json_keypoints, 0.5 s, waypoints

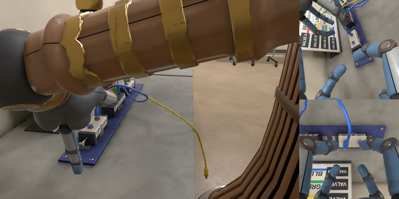R 637 206 190, 1 0 -100, 71 71 1, 70, tips 0 -44 179, 45 0 179, 0 45 179, -45 0 179. L 589 411 214, 21 -85 -49, -97 -23 -2, 28, tips 0 24 162, 137 0 165, 0 -23 163, -143 0 160. Base. Camera 359 855 414, 15 -91 -38, -99 -16 0
{"right": {"points": [635.7, 205.3, 310.4, 605.2, 174.0, 190.0, 668.6, 237.3, 190.8], "thumb": [0.0, -44.3, 178.6], "index": [44.5, -0.1, 179.2], "middle": [-0.1, 44.8, 178.9], "ring": [-44.7, -0.2, 178.8]}, "left": {"points": [563.1, 512.4, 273.1, 565.6, 405.4, 213.9, 611.9, 416.5, 214.9], "thumb": [0.0, 23.8, 162.4], "index": [136.9, 0.0, 165.3], "middle": [0.0, -23.3, 163.0], "ring": [-143.1, 0.1, 160.2]}, "base": [0.0, 0.0, 0.000]}

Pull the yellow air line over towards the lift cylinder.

{"right": {"points": [639.1, 203.5, 438.4, 607.3, 171.9, 318.4, 670.7, 235.2, 318.4], "thumb": [0.0, -43.7, 178.1], "index": [44.7, -0.1, 179.1], "middle": [-0.1, 44.7, 178.9], "ring": [-45.2, -0.2, 179.1]}, "left": {"points": [563.4, 512.1, 273.3, 565.7, 405.1, 214.0, 612.3, 416.3, 215.1], "thumb": [0.0, 23.9, 162.4], "index": [142.9, 0.0, 159.9], "middle": [0.0, -23.5, 162.9], "ring": [-147.3, 0.1, 156.1]}, "base": [0.1, -0.1, 0.000]}
